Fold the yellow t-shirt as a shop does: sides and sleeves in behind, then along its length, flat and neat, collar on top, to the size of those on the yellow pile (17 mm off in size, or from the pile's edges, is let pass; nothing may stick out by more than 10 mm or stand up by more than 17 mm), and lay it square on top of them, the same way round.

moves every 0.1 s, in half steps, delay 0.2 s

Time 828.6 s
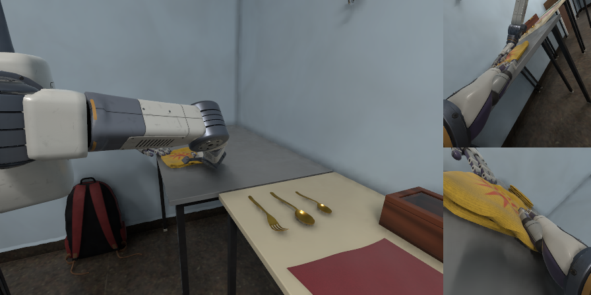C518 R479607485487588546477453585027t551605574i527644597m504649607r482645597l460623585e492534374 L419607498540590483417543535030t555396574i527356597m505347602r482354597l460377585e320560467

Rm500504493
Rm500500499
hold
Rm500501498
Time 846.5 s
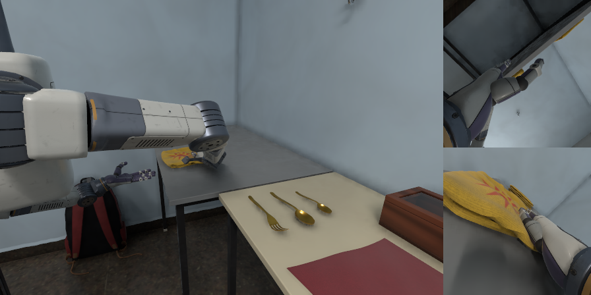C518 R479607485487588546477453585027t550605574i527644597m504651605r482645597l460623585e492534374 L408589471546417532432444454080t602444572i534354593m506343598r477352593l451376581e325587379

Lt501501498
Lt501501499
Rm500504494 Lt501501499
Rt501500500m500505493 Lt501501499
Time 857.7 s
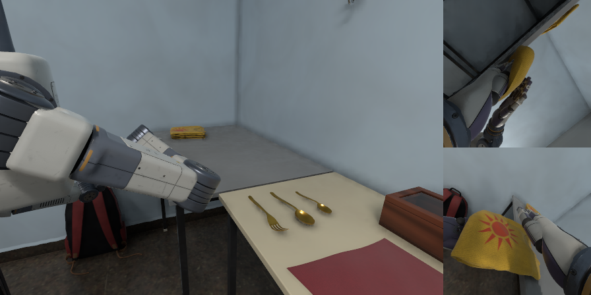C518 R423588466493592539483460590030t555604574i527644597m504653602r482645597l460623585e485565364 L407580470540412527427452451029t555396575i527356597m504347601r482355597l460377585e325587379

R485494494
hold
hold
hold
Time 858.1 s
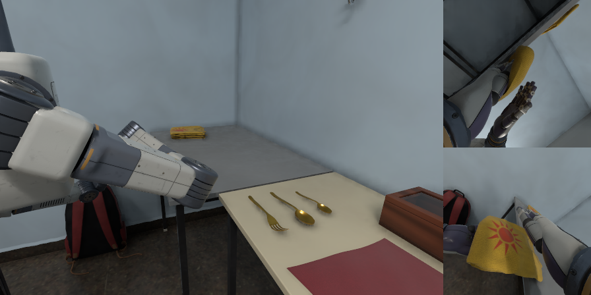C518 R418585464493592538483461591030t556604574i527644597m504653602r482645597l460623585e484564365 L407580470540412527427452451029t555396575i527356597m504347601r482355597l460377585e325587379

R499516502502500501500
R497530500504500501500
R496536499504500501500
R496534499506500502500
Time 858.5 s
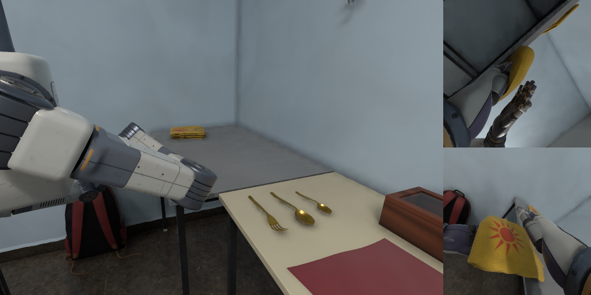C518 R418589464493592539483460590030t556604574i527644597m504653602r482645597l460623585e483567364 L407580470540412527427452451029t555396575i527356597m504347601r482355597l460377585e325587379

R496534502506500502500
R496530502504500501500
R497526500504500501500
R497526500504500501500
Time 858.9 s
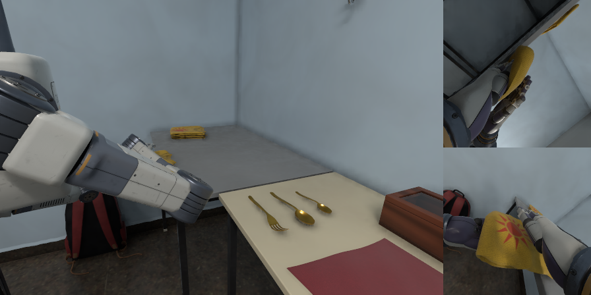C518 R417595465492590542484457589030t556604574i527644597m504653602r482645597l460623585e481571361 L407580470540412527427452451029t555396575i527356597m504347601r482355597l460377585e325587379

R497522500
R497520500503500500500
R499518502
R500516500502500501500
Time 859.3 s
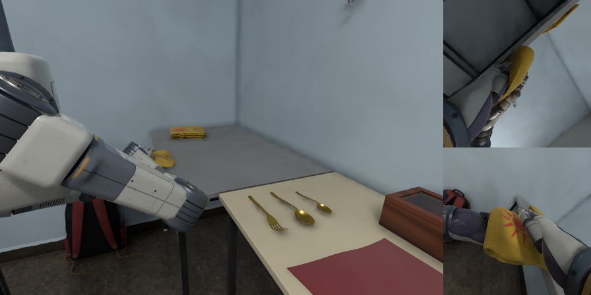C518 R417600465492589545484455588030t556604574i527644597m504653602r482645597l460623585e479575359 L407580470540412527427452451029t555396575i527356597m504347601r482355597l460377585e325587379

R500514500502500501500
R498514499
R500512500503500500500
R500512500
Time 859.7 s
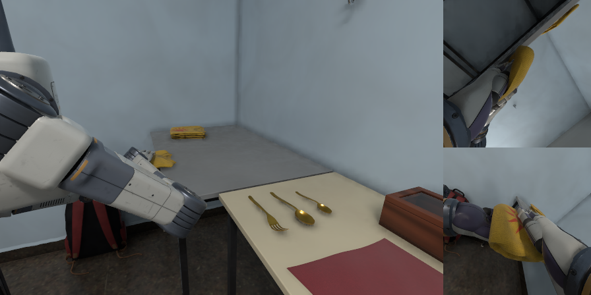C518 R416603465491588546484453587030t556604574i527644597m504653602r482645597l460623585e477577357 L407580470540412527427452451029t555396575i527356597m504347601r482355597l460377585e325587379

R500510500
R500508500
Lm500500501
hold
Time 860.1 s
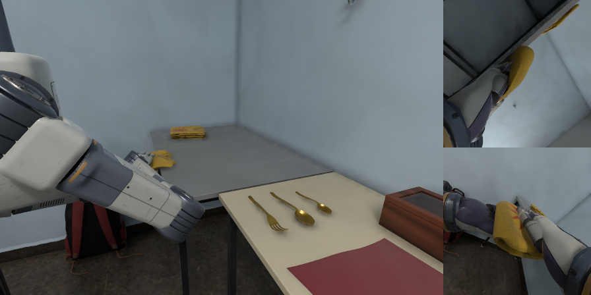C518 R416606465491588547484452586030t556604574i527644597m504653602r482645597l460623585e476579356 L407580470540412527427452451029t555396575i527356597m504347601r482355597l460377585e325587379

hold
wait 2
R500498500
hold
hold
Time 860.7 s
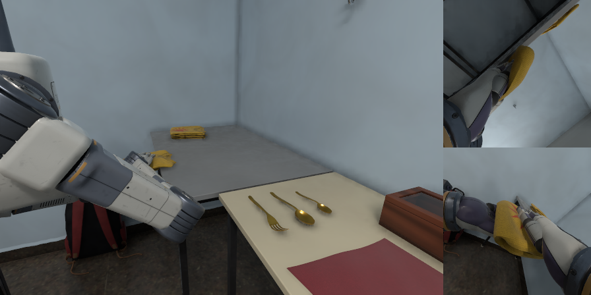C518 R416606465491588547484452586030t556604574i527644597m504653602r482645597l460623585e476579356 L407580470540412527427452451029t555396575i527356597m504347602r482355597l460377585e325587379

hold
R500502500e503496502
R500504500e503496502
R500506500
hold
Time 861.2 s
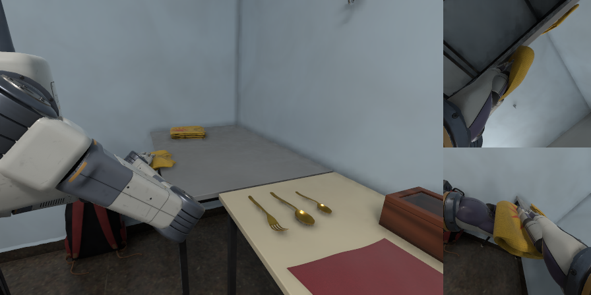C518 R416606465491588547484452586030t556604574i527644597m504653602r482645597l460623585e477579356 L407580470540412527427452451029t555396575i527356597m504347602r482355597l460377585e325587379

R497502498
R496502499
R494502498
R494500498
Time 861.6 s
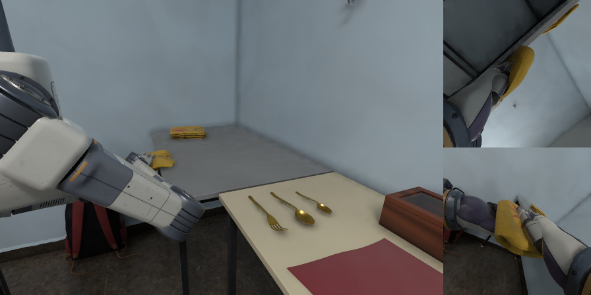C518 R416607465491588547484452586030t556604574i527644597m504653602r482645597l460623585e476579356 L407580470540412527427452451029t555396575i527356597m504347602r482355597l460377585e325587379

R494500498
R494500498
R494500498
R494500498
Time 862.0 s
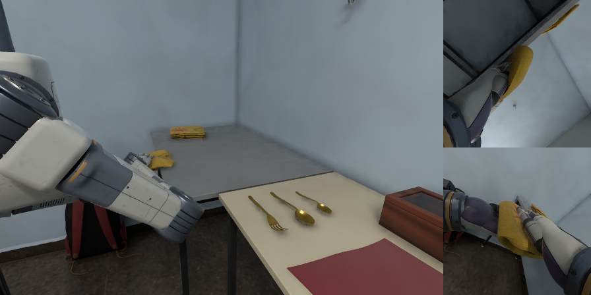C518 R415607464491588547484452586030t556604574i527644597m504653602r482645597l460623585e475580356 L407580470540412527427452451029t555396575i527356597m504347602r482355597l460377585e325587379

R494500498
R494500498
R496500499
hold
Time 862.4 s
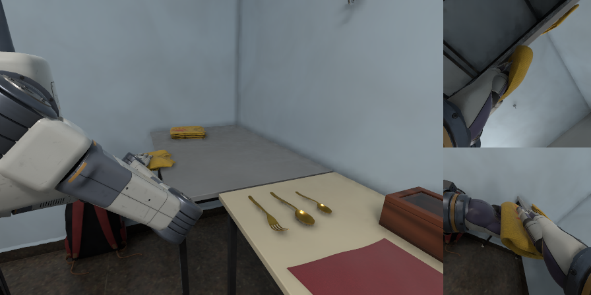C518 R414607464491588547484452586030t556604574i527644597m504653602r482645597l460623585e475580356 L407580470540412527427452451029t555396575i527356597m504347602r482355597l460377585e325587379

hold
R500502500
R500504500
R500504500
R500504500
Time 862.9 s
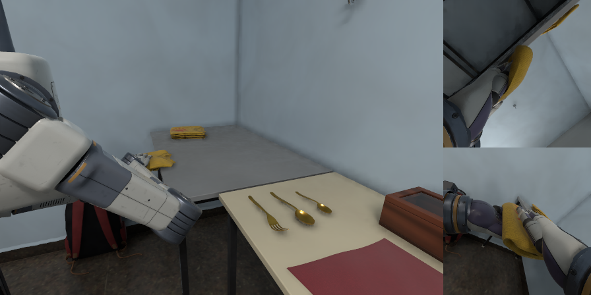C518 R413607464491588547484452586030t556604574i527644597m504653602r482645597l460623585e474581356 L407580470540412527427452451029t555396575i527356597m504347602r482355597l460377585e325587379

hold
hold
Ri500499500
Rl500500501 Lt500500499
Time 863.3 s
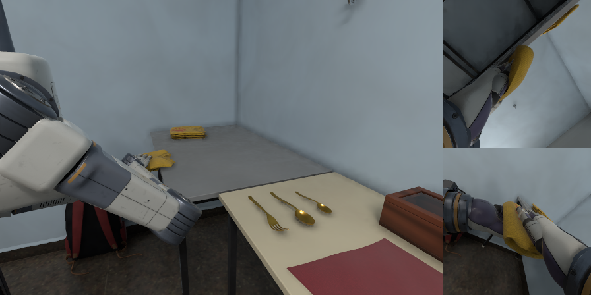C518 R413608464491588547484452586030t556604574i527644596m504653602r482645597l460623585e474581356 L407580470540412527427452451029t555396575i527356597m504347602r482355597l460377585e325587379

hold
hold
Lt501500500
hold
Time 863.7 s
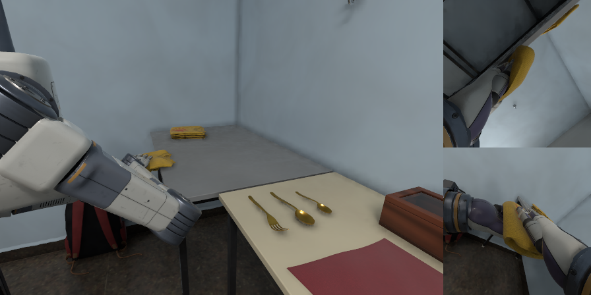C518 R413608464491588547484452586030t556604574i527643596m504653602r482645597l460623585e474581356 L407580470540412527427452451029t555396574i527356597m504347602r482355597l460377585e325587379

R500502500
R500504500
R498504499 Lt500500501
R497502498i500500501
R494500498 Lt500501501
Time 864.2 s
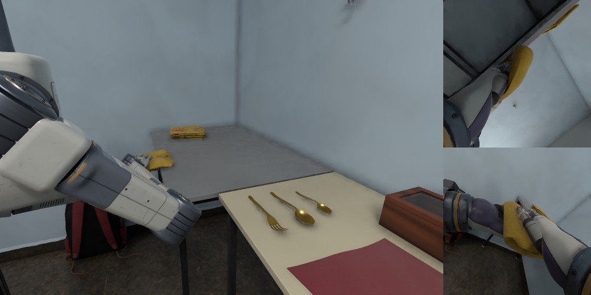C518 R413608464491588547484452586030t556604574i527643596m504653602r482645597l460623585e474581356 L407580470540412527428452451029t556396574i527356597m504347602r482355597l460377585e325587379

R494500498
R494500498 Lt500500501
R494502498i501499501
R494502498 Lt499499500
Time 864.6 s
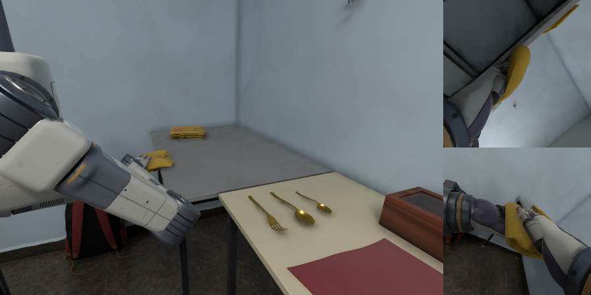C518 R412608464491588547484452586030t556604574i526644596m504653602r482645597l460623585e473581356 L407580470540412527428452451030t557397574i527356597m504347602r482355597l460377585e325587379

R494500498
R494500498i501499502 Lt499500500
R494500498 Lt498500500l499500500
R494502498 Lt496499500
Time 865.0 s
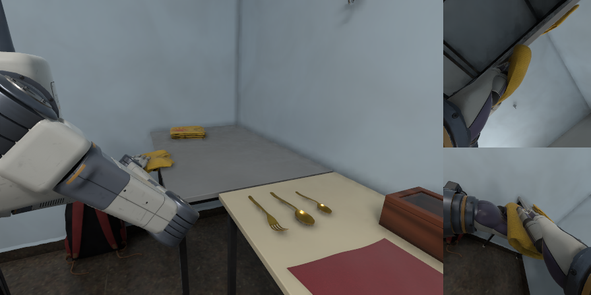C518 R411608463491588547484452586030t556604574i527644596m504653602r482645597l460623585e473582355 L407580470540412527428452451029t556396574i527356597m504347602r482355597l460377585e325587379

R496502499i501500500l500499500 Lt494498500
R496500499i501501499 Lt501501500
Ri500501498l500500499 Lt498500500
Lt503502500
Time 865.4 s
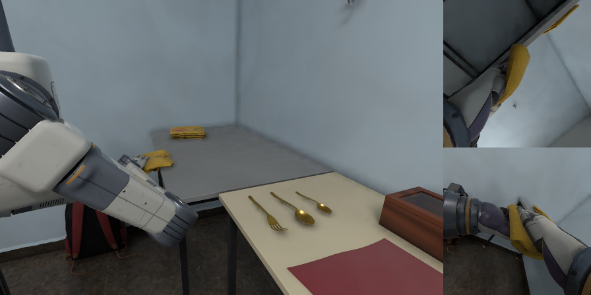C518 R410608463491588547484452586030t556604574i527644597m504653602r482645597l460622586e472583356 L407580470540412527428452451029t553395574i527356597m504347602r482355597l459377585e325587379

Ll501500500
Rl500500501
Ri500501498 Lt502501501
Ri500501497 Lt502500501
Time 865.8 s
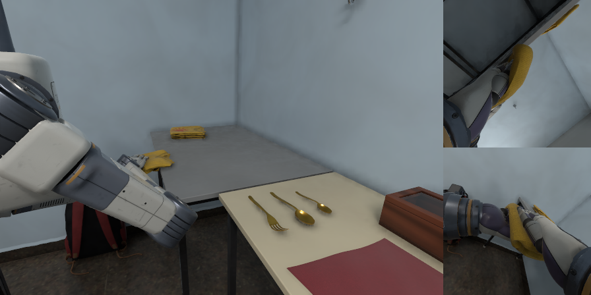C518 R410608463491588547484452586029t556604574i527643598m504653602r482645597l460623585e472582356 L407580470540412527427452451030t554396574i527356597m504347602r482355597l460377585e325587379

Ri500501496
Ri500502495
Ri500503493
R500502500i500501498
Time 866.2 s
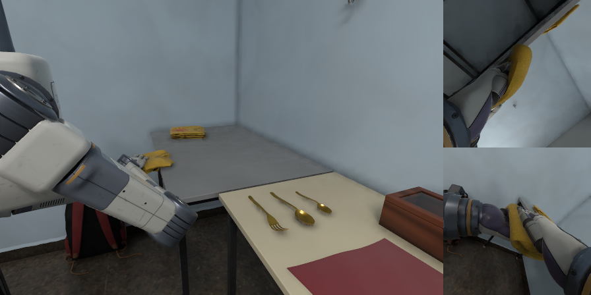C518 R410608463491588547484452586030t556604574i527644596m504653602r482645597l460623586e472582356 L407580470540412527427452451029t556396574i527356597m504347602r482355597l460377585e325587379

Ri500500501
R500500500i500498505l500500499
R500492500i500499503
R500480500497500500500i500498503
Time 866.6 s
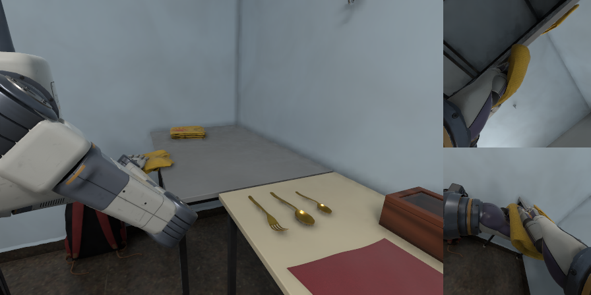C518 R410608463491588547484452586031t556604574i527646593m504653602r482645597l460623586e472583356 L407580470540412527427452451029t555396575i527356597m504347602r482355597l460377585e325587379

R501472498
R501472498
R503476500498500499500l500500501
R503482502e512484511
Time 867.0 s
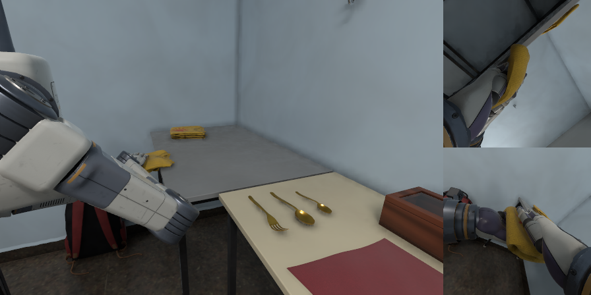C518 R410604462491588546484453587030t556604574i527644597m504653602r482645597l460623585e474580357 L407580470540412527427452451029t556396575i527356597m504347602r482355597l460377585e325587379

R509484504
R518488506500498500500
R532492511 L500502500
R547494518500496500500
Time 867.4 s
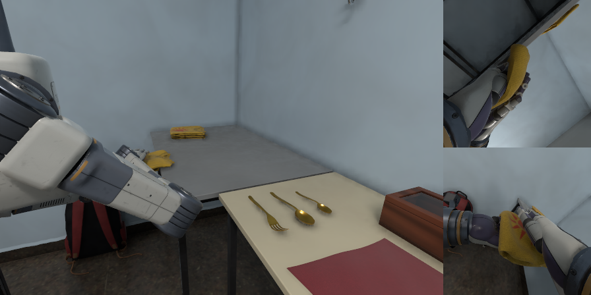C518 R411600463491589545484454587030t556604574i527643597m504653602r482645597l460623585e476577359 L407580470540412527427452451029t556396575i527356597m504347602r482355597l460377585e325587379

R554494521500494500500
R559494522500494500500 L502502501
R554494518 L502504501
R550496517500496500500e532464501 L500504500
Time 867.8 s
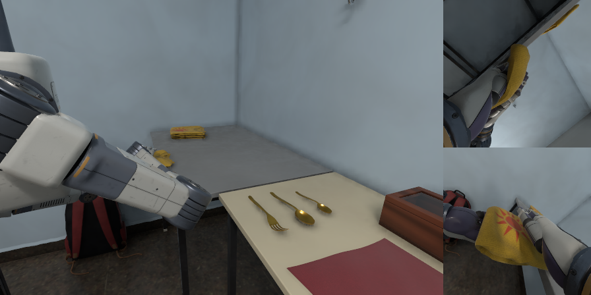C518 R421599467490589545481454587030t556604574i527643597m504653602r482645597l460623586e483571359 L407580470540412527427452451029t556396575i527356597m504347602r482355597l460377585e325587379

R542500514500496500500e528466503 L500502500499500502500
R533506513500496500500 L500502500
R529510512502496501500 L500502500
R527514511 L500504500
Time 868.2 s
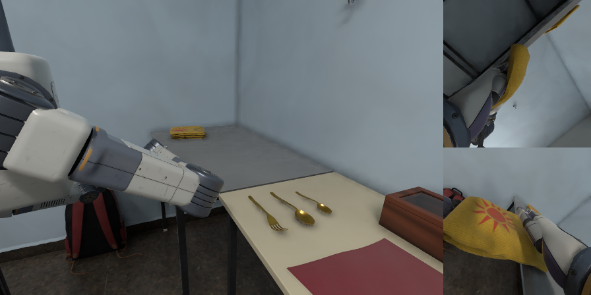C518 R431598470489589545478454586030t556604574i527643597m504653602r482645597l460623586e489564359 L408581470541413527428451451029t556396575i527356597m504347602r482355597l460377585e325588379

R524516508502498501500
R522518507 L500502500
R516518505503498500500
R512518504
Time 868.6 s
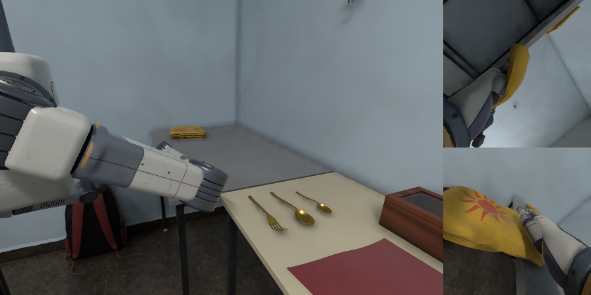C518 R437601472487588545477453585030t556604574i527643597m504653602r482645597l460623586e491562359 L408582470541413527428451451029t556396575i527356597m504347602r482355597l460377585e325588380

R503516502 L500500500
R502516501
R500514500
R500514500
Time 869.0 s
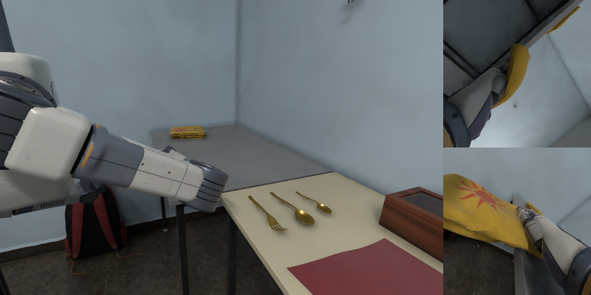C518 R439605473487588546476452584030t556604574i527643597m504653602r482645597l460623586e490564359 L408582470541413527428451451029t556396575i527356597m504347602r482355597l460377585e325588380

R500514500
R500514500
R500510500t499500500
hold
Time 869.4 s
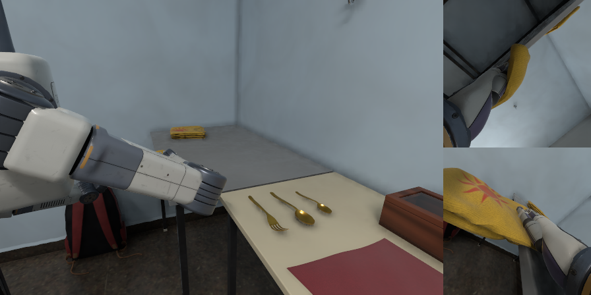C518 R439608473487588546476452584030t556604574i527643597m504653602r482645597l460623586e489565358 L408582470541413527428451451029t556396575i527356597m504347602r482355597l460377585e325588380

hold
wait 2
R501504498498500499500t501499501
R501502498494500498500
R501502498494500498500
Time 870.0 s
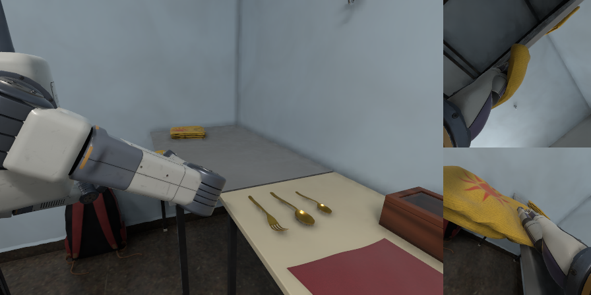C518 R439608473487588546476452584029t555604574i527644596m504653602r482645597l460623586e489565358 L408582470541413527428451451029t556396575i527356597m504347602r482355597l460377585e325588380

R501502498496500499500t501500501
R500502497497500498500
R497502498t501500500
R496502499t501500500
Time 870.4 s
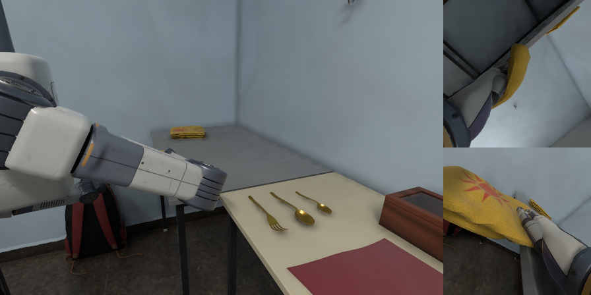C518 R439608473487590543475456586030t556603575i527644596m504653602r482645597l460623586e490562360 L408582470541413527428451451029t556396575i527356597m504347602r482355597l460377585e325588380

R494502498t501500500
R494502498t501500500i500499501
R494502498t499500500
R494502498
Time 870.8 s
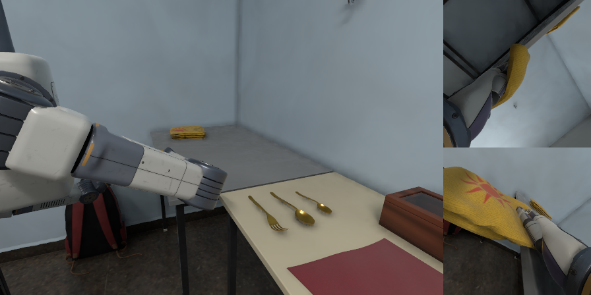C518 R438608472488590542475456586030t557603575i527644596m504653602r482645597l460623586e490563360 L408582470541413527428451451029t556396575i527356597m504347602r482355597l460377585e325588380

R494502498i500499501
R494500498
R496500499
Ri500500501
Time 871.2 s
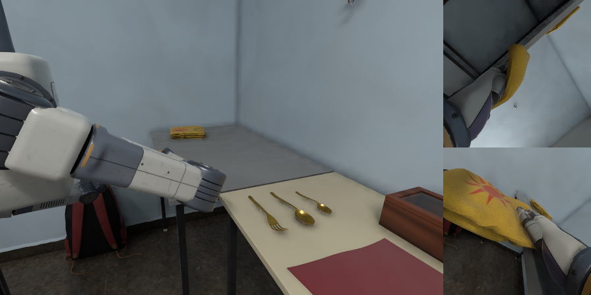C518 R437608472488590542475456586030t555604574i527644596m504653602r482645597l460623586e489564360 L408582470541413527428451451029t556396575i527356597m504347602r482355597l460377585e325588380

hold
hold
Ll499500501
hold
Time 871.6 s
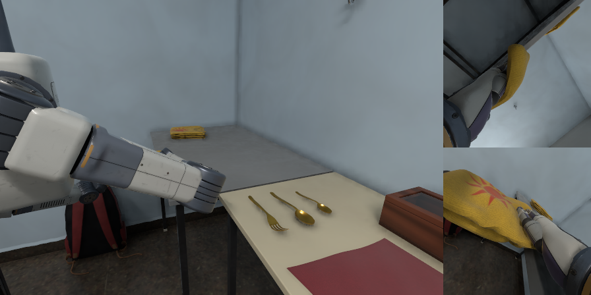C518 R436608472488590542475456586030t555604574i527644597m504653602r482645597l460623586e489564360 L408582470541413527428451451030t556396575i527356597m504347602r482355597l460377585e325588380

hold
hold
Ll500499499
Ri500499500
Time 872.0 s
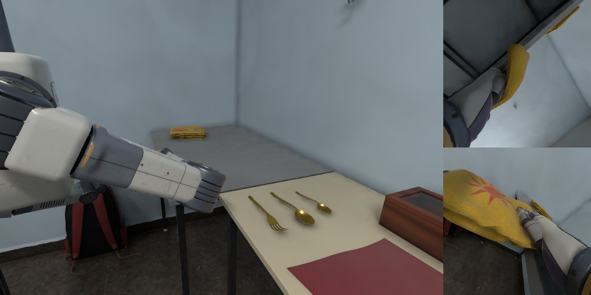C518 R436608472488590542475456586030t555604574i527644597m504653602r482645597l460623586e489564360 L408582470541413527428451451029t556396575i527356597m504347602r482355597l460377585e325588380

Rt500500499i500500499 Ll500499498
Ri500499500
hold
Ll500499499
Rt498501500 Ll500499498
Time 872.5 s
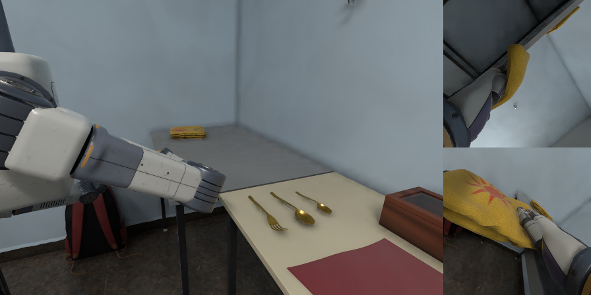C518 R436608472488590542475456586030t555604574i527643596m504653602r482645597l460623586e489564360 L408582470541413527428451451029t556396575i527356597m504347602r482355597l460378586e325588380

R498498499t496501501
R498488499t495502501 Ll500499498
R500478500t497501501 Ll500501500
R500474500t502500500i500501500 Ll500501501
